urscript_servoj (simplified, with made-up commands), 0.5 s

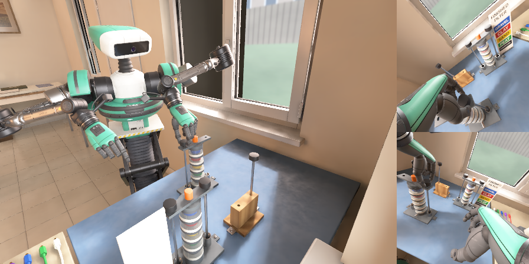R joints 69 65 -58 134 70 -63 54, 416 -87 233, -10 31 -94, 94 34 1, 49, tips 15 3 124, 15 90 125, 6 44 75, -10 40 66, -22 39 59. L joints -50 135 65 127 72 -82 103, 456 132 249, -2 -1 -100, -93 -37 2, 14, tips 16 -27 124, 16 -68 125, 6 -43 71, -10 -40 63, -21 -39 57. Torso joints 243. Base. Camera 1095 -56 583, -85 33 -41, 38 92 -5
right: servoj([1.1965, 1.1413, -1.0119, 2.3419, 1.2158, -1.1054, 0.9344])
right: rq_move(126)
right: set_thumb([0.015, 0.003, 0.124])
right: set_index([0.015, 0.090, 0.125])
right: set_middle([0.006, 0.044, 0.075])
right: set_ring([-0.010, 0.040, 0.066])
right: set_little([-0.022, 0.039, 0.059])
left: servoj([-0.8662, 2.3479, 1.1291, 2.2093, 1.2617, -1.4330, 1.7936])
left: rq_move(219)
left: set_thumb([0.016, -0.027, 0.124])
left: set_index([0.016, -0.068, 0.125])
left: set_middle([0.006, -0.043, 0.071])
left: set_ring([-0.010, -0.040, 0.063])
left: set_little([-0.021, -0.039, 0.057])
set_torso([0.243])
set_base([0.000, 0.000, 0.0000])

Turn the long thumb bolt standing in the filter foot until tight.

right: servoj([1.1971, 1.1414, -1.0117, 2.3427, 1.2155, -1.1065, 0.9351])
right: set_ring([-0.010, 0.040, 0.065])
right: set_little([-0.021, 0.039, 0.059])
left: servoj([-0.7392, 2.0744, 0.9469, 2.1852, 1.5674, -0.8033, 0.4879])
left: rq_move(255)
left: set_thumb([0.017, -0.047, 0.118])
left: set_index([0.018, -0.049, 0.119])
left: set_middle([0.006, -0.043, 0.066])
left: set_ring([-0.010, -0.040, 0.059])
left: set_little([-0.020, -0.040, 0.054])
